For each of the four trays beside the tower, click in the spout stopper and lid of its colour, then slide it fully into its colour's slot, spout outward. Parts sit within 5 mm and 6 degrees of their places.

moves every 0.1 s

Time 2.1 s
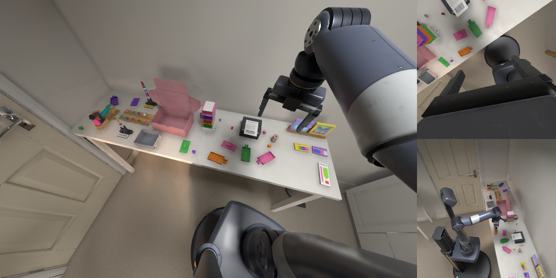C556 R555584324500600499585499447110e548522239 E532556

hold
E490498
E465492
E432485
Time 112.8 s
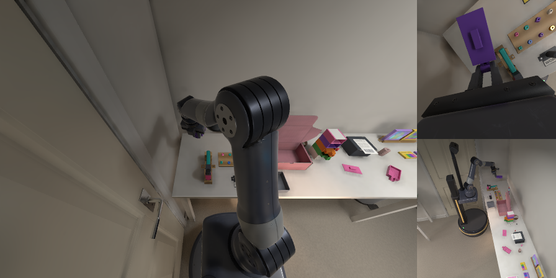C549 R486634374508597524595500469019e518534296 E500549

R506451487
R506451486
R506454487
R506459489
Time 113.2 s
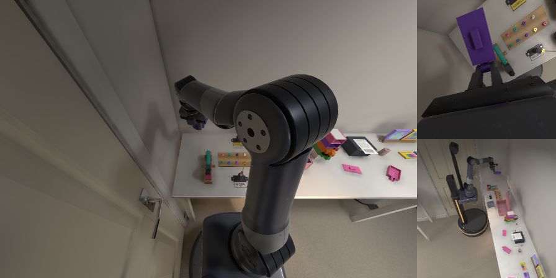C549 R488613368508597524595499469019e524529285 E500549

R505468492
R504477494
R502488496
hold
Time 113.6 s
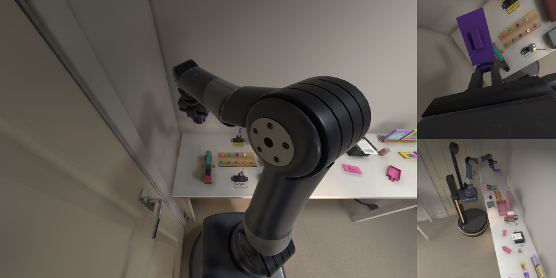C549 R489602366508597524595499469019e527527280 E500549

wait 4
R501500500
hold
hold
hold
B500499500
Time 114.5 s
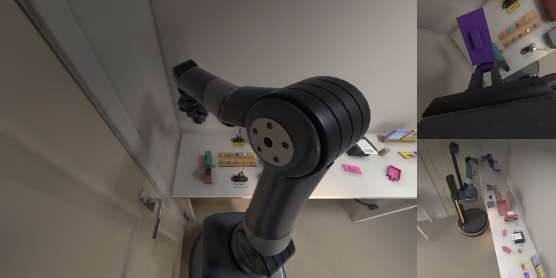C549 R489603366508597524595499469019e526528280 E500549

B500495500
B499490500
B499485500
B498480499
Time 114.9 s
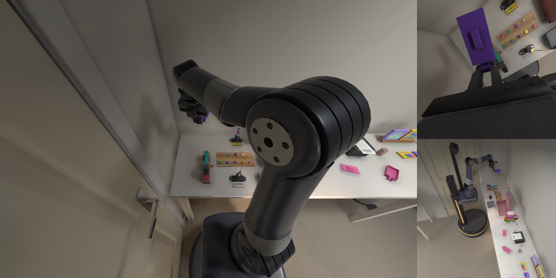C549 R489603366509597524595499469019e527527280 E500549

B498476499
B498471500
B498467500
B497462499
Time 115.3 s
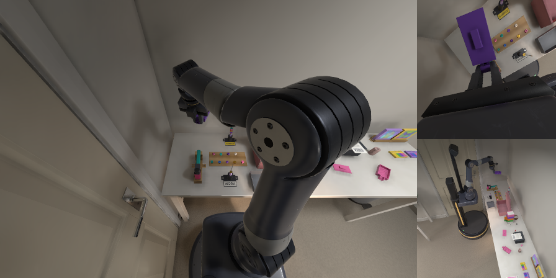C549 R489603366509597524595499469019e527527280 E500549

B497457499
B496453499
B496450499
B496447499
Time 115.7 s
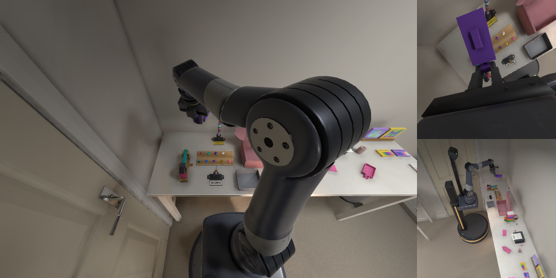C549 R489603366508597524595499469019e527528280 E500549

B496443499
B496441499
B495437499
B495434499
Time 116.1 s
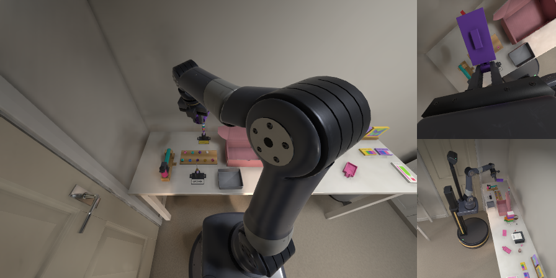C549 R489603366509597523595499469019e527527280 E500549

B495432499
B495431498
B494430498
B494429499
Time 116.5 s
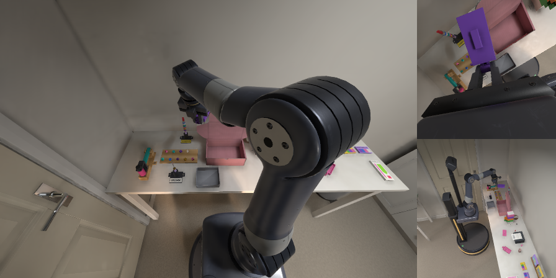C549 R489603366508597523595499469019e526528280 E500549

B495427499
B495426498
B494427498
B494427499
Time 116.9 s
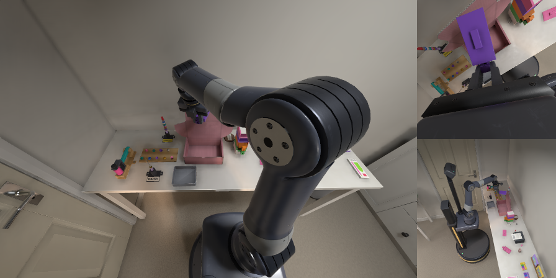C549 R489603366508597523595499469019e526528280 E500549

B495428499
B495428499
B495429499
B495432499
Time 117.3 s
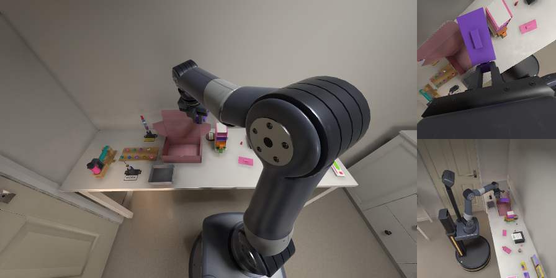C549 R489603366508597523595499469019e526528280 E500549

B495434498
B495436498
B495438499
B495442499
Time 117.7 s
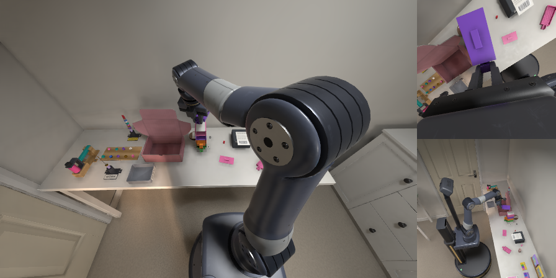C549 R489603366508597524595499469019e526528280 E500549

B496444499
B496446499
B496451499
B496455499
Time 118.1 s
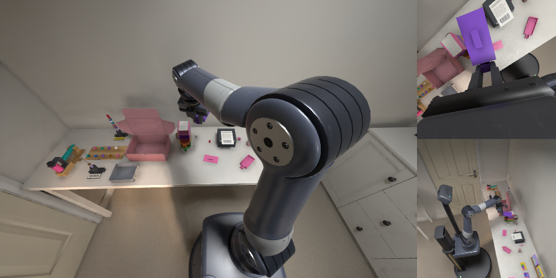C549 R489603366508597523595499469019e526528280 E500549

B497459499
B498463499
B498467500
B498472500
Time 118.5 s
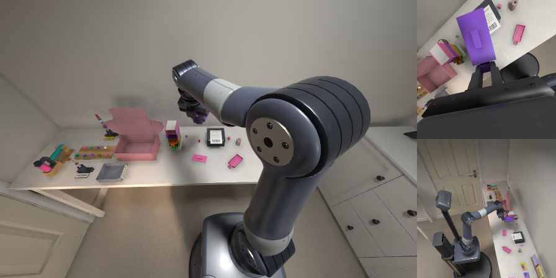C549 R489603366508597523595499469019e526528280 E500549

B498477500
B498482499
B499487499
B500491500
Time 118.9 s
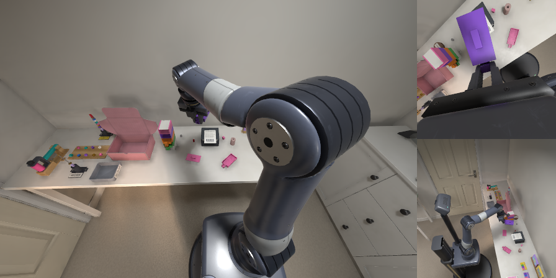C549 R489603366508597524595499469019e526528280 E500549

hold
hold
hold
hold
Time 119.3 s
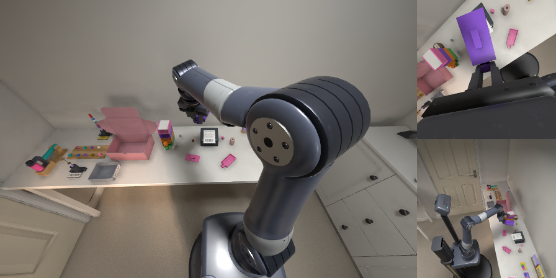C549 R489603366508597524595499469019e527528280 E500549

hold
R494507498500501500500
R485517496500502500500
R477526494500503500500
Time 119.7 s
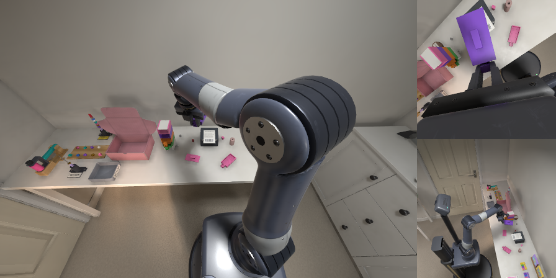C549 R484608365509597523594499467019e525528282 E500549

R472531492500503500500
R469534491500503500500
R469534491501504501500
R469535492501504501500
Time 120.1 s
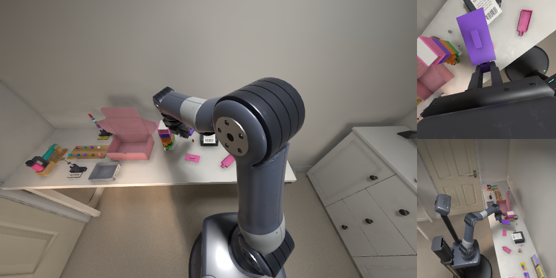C549 R471623361511597523592499461019e516531287 E500549

R468536491500503501500
R468535492500503500500
R469534492500504500500
R471533492500504501500
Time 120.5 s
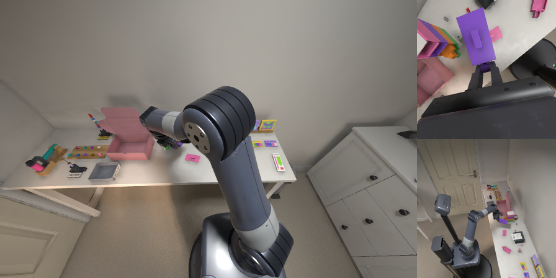C549 R456639358512597522590499456019e504538293 E500549

R473529492500503501500
R480522494500502500500
R486515496
R494507498500501501500
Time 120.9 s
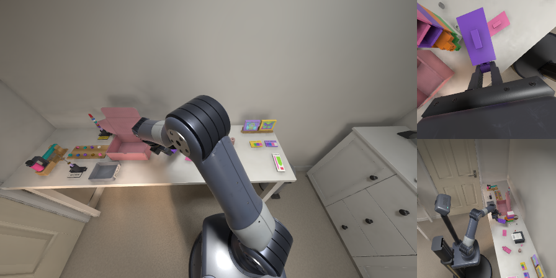C549 R448649356513597522589498454019e495544297 E500549

hold
R501499499
hold
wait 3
R500498500
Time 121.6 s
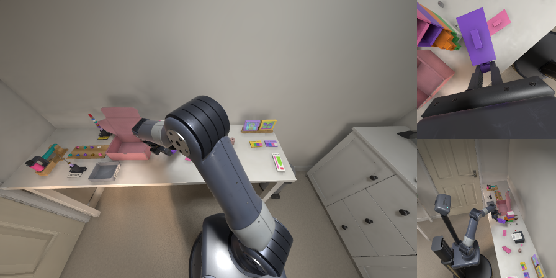C549 R448649355512597522589499453019e495544297 E500549

hold
R501499499
hold
hold
R496502500501493500500
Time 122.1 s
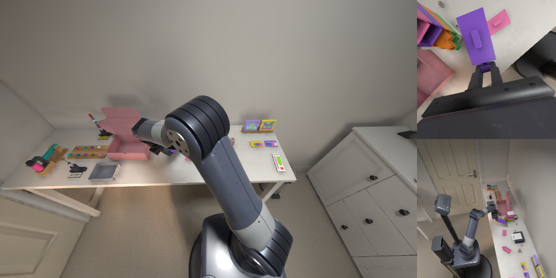C549 R448649355512597522589499453019e495544297 E500549

R490506501501485500500
R484509502500478500500
R481511504500473500500
R482511507500475500500
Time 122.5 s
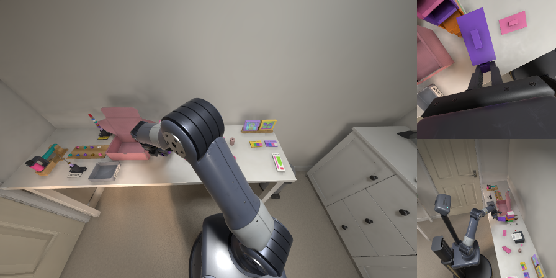C549 R441653357505597525599499483019e492547298 E500549

R486508511500480500500
R493504515501489500500
R498500517
R500499516
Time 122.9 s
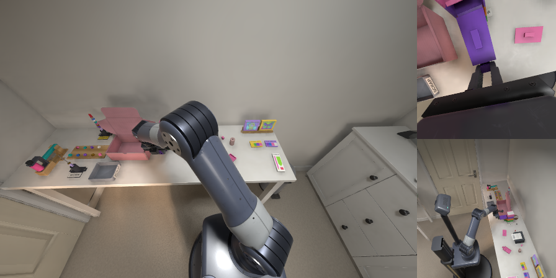C549 R437655363501597526600499502019e490550302 E500549

R500499513500500501500
R501499507
hold
hold
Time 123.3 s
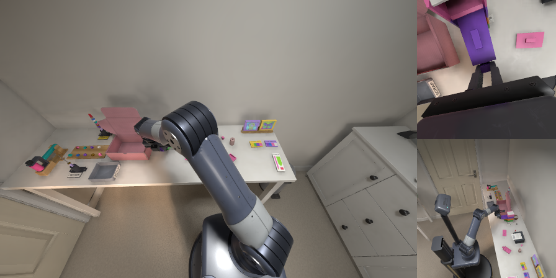C549 R437655367500597525600500502019e490552304 E500549

hold
R501499508
R500499516
R500500520
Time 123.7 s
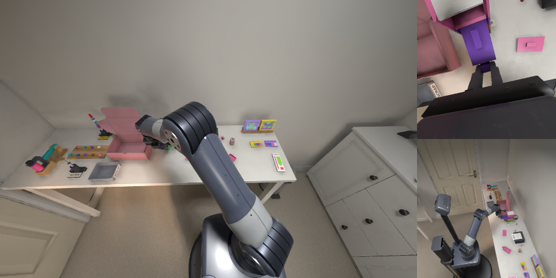C549 R437655371500597525600500502019e490553306 E500549

R501500521
R501500521
R501500521
R500499519
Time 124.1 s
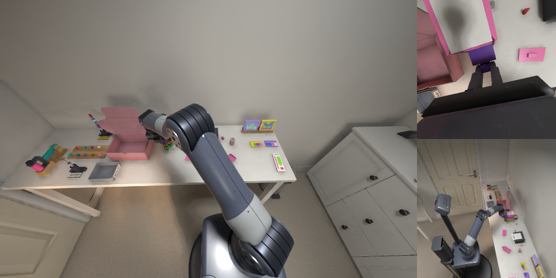C549 R436656381500597525600500502019e489558311 E500549

R500499515
R501498507
hold
R501498502
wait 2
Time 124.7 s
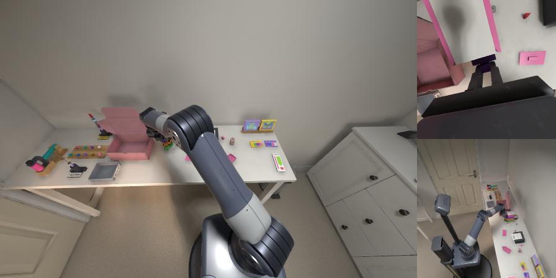C549 R436656383500597525600500502019e489560313 E500549

R501498501
R501499500501500500521
hold
R501499499
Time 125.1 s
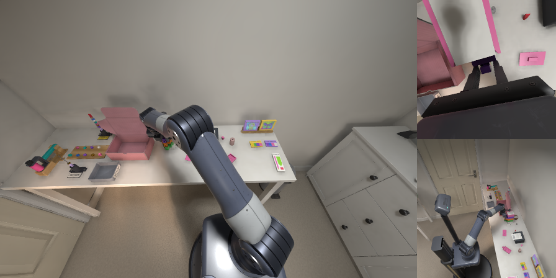C549 R436656383500597525600499502037e489560313 E500549

hold
R501497498
R501489493
R502478487
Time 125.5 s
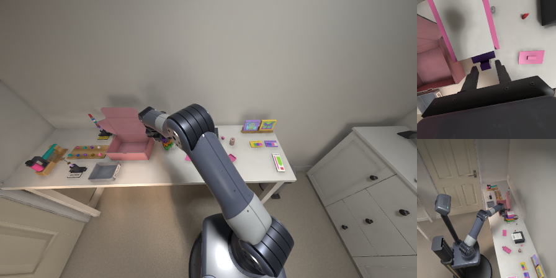C549 R436653381500597525600500502040e489559312 E500549

R509467486499502500500
R518462488499505500500
R534472493498509500500
R546488498497512500500
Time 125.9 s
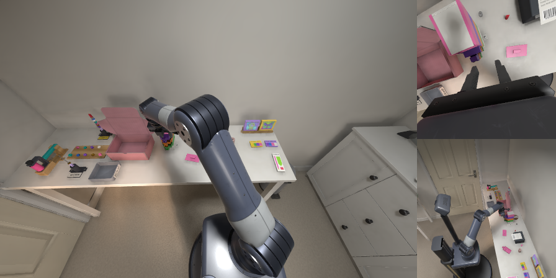C549 R447640378502597523600500492040e496549306 E500549

R551501501496513500500
R552508503496514500500
R550512506496514501500
R550513509496514501500
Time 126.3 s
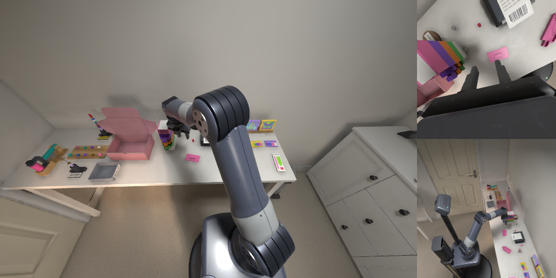C549 R469644380505599516596500472040e506544307 E500549

R550514511496515501500
R549514514497515501500
R548513517497515501500
R547513518497515502500
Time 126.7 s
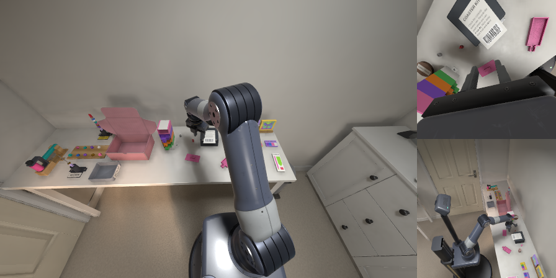C549 R490650386506599510587499450040e514546313 E500549

R545514521497514502500
R544513524497514502500
R542514527497514502500
R540514528498514502500
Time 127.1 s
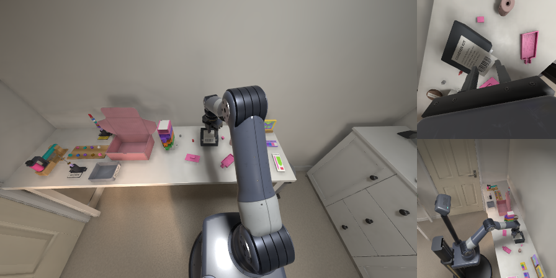C549 R509657397504600504574499433040e522552323 E500549

R538514529498514502500
R536515531498513502500
R530520528498511502500
R524525524499509502500
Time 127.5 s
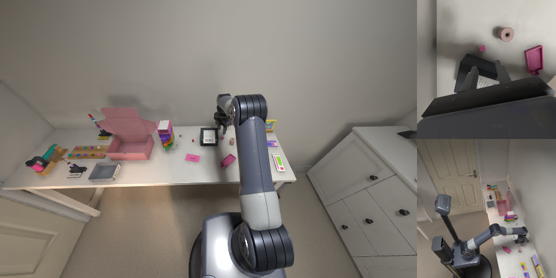C549 R523665410501600499560499420040e529564335 E500549

R515523516500506501500
R508518508500503501500
R504510503
R502503500501501500500
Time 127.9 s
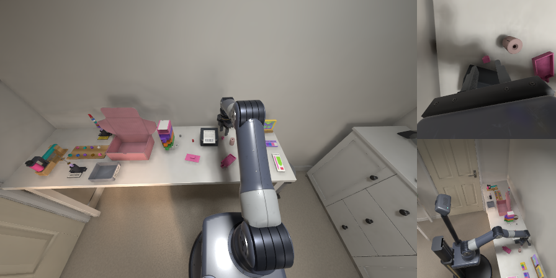C549 R526672414500600499556499417040e532572340 E500549

R500499499
R500498499500500500500
hold
hold
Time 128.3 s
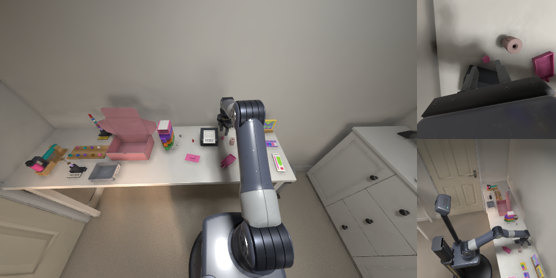C549 R526672414500600499556499417040e532572340 E500549

R499510499
R498520499500499500500
R499524499
R500521499
